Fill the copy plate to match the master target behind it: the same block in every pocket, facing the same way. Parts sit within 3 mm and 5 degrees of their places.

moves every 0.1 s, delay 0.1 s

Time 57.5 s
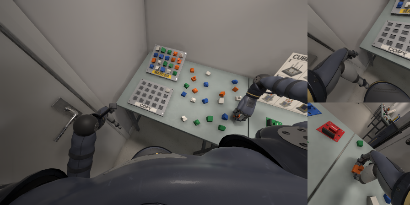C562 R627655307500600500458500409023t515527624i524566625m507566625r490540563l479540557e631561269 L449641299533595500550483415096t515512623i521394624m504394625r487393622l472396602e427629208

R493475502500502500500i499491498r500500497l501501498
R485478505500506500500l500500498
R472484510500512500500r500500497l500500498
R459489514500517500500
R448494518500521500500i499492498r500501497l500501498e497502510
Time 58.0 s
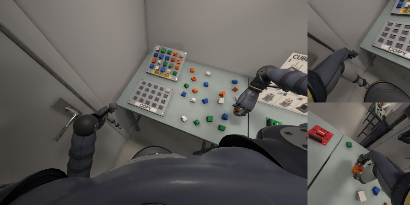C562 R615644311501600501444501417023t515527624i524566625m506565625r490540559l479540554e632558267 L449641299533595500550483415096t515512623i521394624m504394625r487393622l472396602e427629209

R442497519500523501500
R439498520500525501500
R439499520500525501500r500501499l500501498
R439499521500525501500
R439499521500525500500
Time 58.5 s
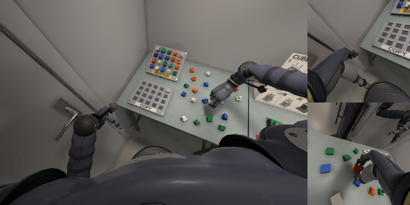C562 R583643323500600500413500451023t515527624i524566625m506565625r490541557l478542551e629562274 L449641299533595500550483415096t515512623i521394624m504394625r487393622l472396602e427629208

R438500520501525500500r500501499e491508517
R438500521501525501500e490507518
R439500521501525501500
R439501521501525501500
R438501521501526500500
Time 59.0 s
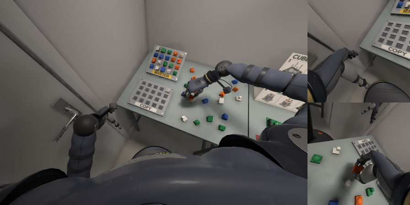C562 R550643335500600499400500496023t515527624i524566625m506565625r490542556l478542551e623567285 L449641299533595500550483415096t515512623i521394624m504394625r487393622l472396602e427629209

R439501520501525500500
R445501518501522501500
R453502516501519501500e476507525
R466505511501514500500
R480509507501509500500
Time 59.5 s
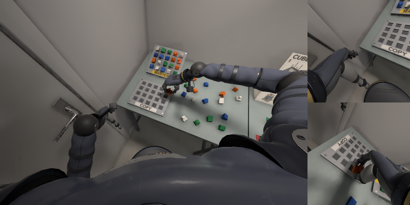C562 R523645344500600499406500534023t515527624i524566625m506565625r490542556l478542551e611572299 L449641299533595500550483415096t515512623i521394624m504394625r487393622l472396602e427629208

R491515503
R498518501
R500517500501500500500
R501514500
R500510499
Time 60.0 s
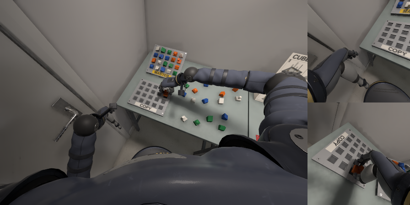C562 R520653345500600500407500537023t515527624i524566625m506565625r490542556l478542551e607577300 L449641299533595500550483415096t515512623i521394624m504394625r487393622l472396602e427629208

R500505500
hold
hold
R500500500
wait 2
R500502500
R501505499499501500500
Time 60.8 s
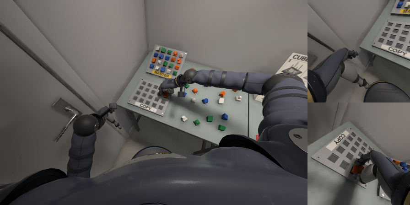C562 R520654345500600500407500537023t515527624i524566625m506565625r490542556l478542551e607577300 L449641299533595500550483415096t515512623i521394624m504394625r487393622l472396602e427629208

R501506499
R500505500
R500505500
R500505500t501512497i499494498m500494498r500501500
R499503500t500504499i500498499m500498499
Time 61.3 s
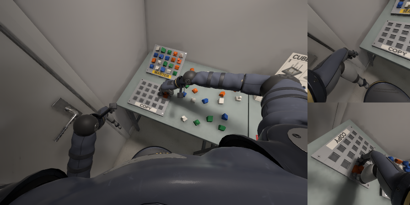C562 R521658345500600499408500538023t515527624i524566625m506565625r490542556l478542551e606579300 L449641299533595500550483415096t515512623i521394624m504394625r487393622l472396602e427629208

Rt500499500i500501500m500501500r500499500
R499500500t500498500i500502500m500502500r500499500
Rt500497500i500503500m500503500
Ri500503500m500503500
Rt500498500
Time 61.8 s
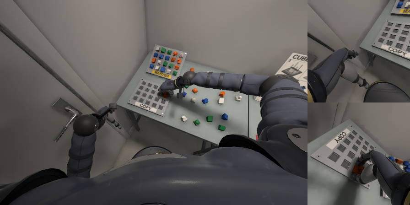C562 R520658345500600499408500538030t515524624i524569625m506569625r490542556l478542551e606579300 L449641299533595500550483415096t515512623i521394624m504394625r487393622l472396602e427629208

R500499500
R500494500
R500488500i500501500r500499502l500499502
R500480500m500501500r500499504l500499503
R501476500500499500500t501497500i500504500m500504500l501498506
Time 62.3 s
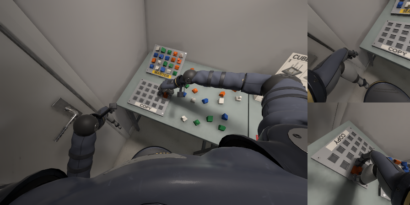C562 R520653345500600499408500538032t514523624i524571625m506570625r490541558l478541553e607577300 L449641299533595500550483415096t515512623i521394624m504394625r487393622l472396602e427629208

R506477498500497500500i500503500r500499506
R514481494500493500500l500500503
R527487488500486500500r500500504l500500502
R540493483499480500500r500500502l500500502
R550497479499475500500r500500502
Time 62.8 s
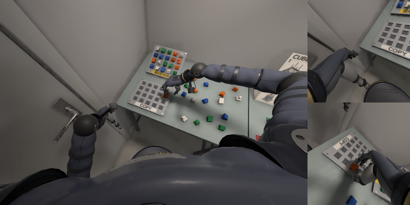C562 R532644340500600499402500519038t515520624i524574625m506574625r490540565l478540558e616570294 L449641299533594500550483415096t515512623i521394624m504394625r487393622l472396602e427629208

R556498477500472500500
R558499476500470500500
R559500475499470500500e516487479
R559501475499470500500
R559501476499470500500
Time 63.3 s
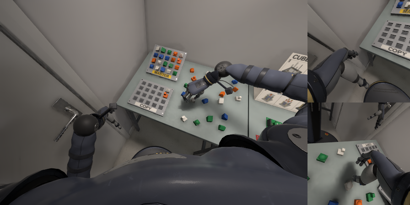C562 R563643326500600500406500465039t515520624i524574625m506574625r490540566l478540559e626564280 L449642299533594500550483415096t515512623i521394624m504394625r487393622l472396602e427629208

R559501475499469500500
R559501475500469499500
R559502475500470499500
R558502475499471499500
R554504477499473499500
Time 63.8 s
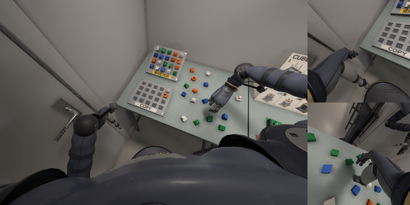C562 R594644312499600501440500420039t515520624i524574625m506574625r490540566l478540559e631559270 L449642299533595500550483415096t515512623i521394624m504394625r487393622l472396602e427629208

R546506481499477499500
R533510487499483499500
R520514492499489499500
R510514496
R503511498500499499500
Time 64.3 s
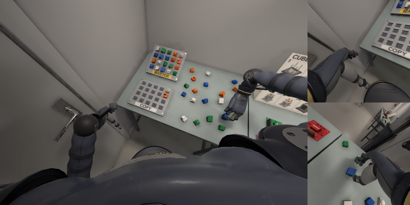C562 R609649306499600500464499407039t515520624i524574625m506574625r490540566l478540559e632559268 L449642299533595500550483415096t515512623i521394624m504394625r487393622l472396602e427629208

R500506499
hold
hold
R499507501
R499514501500499500500
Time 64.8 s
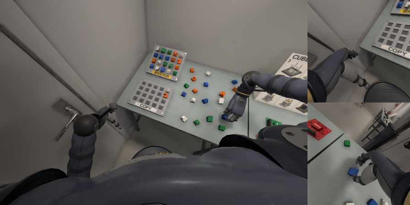C562 R609652306500600500464500407039t515520624i524574625m506574625r490540566l478540559e631560269 L449642299533595500550483415096t515512623i521394624m504394625r487393622l472396602e427629208

R499517500
R499516500t500503500i500496500m500496500
R500513499t500507500i500493500m500493500
R500508500t500504500i500498500m500498500r500500499l501500500
R500504500t500501500i500498500m500498500r499500500
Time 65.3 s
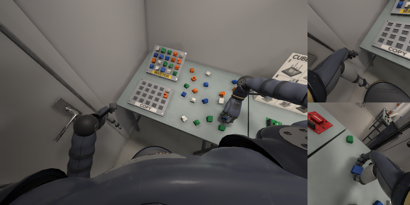C562 R609660306500600500465500406029t515525624i524569625m506569625r490540566l478540559e630564272 L449642299533595500550483415096t515512623i521394624m504394625r487393622l472396602e427629208

Rt500503500i500495500m500495500
Ri500495500m500495500
Rm500496500
R500498500t500505499i499498499m500499499r500500499
R500494500t501512497i499495498m500496498r500500497l500500498
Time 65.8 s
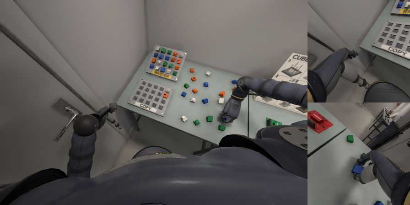C562 R609660306500600500465500406025t515525624i524566625m506566625r490540566l479540559e630564272 L449642299533595500550483415096t515512623i521394624m504394625r487393622l472396602e427629208

R500489500t501517495i499493498m500494497
R499481499r500500497l501500497
R498475500t501516496i499492498m500492498r500500497
R493475502i499491498l501501498
R484479503m499492497r500500497l500500498
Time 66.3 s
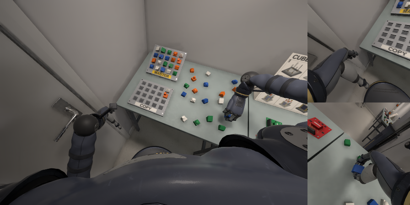C562 R608649306500600500465500406023t515527624i524566625m507566625r490540561l479540555e632559269 L449642299533595500550483415096t515512623i521394624m504394625r487393622l472396602e427629208

R469484507
R454490510r500501497l500500498e493505518
R442494512
R435496515r500501498l500501498
R432498514500501500500
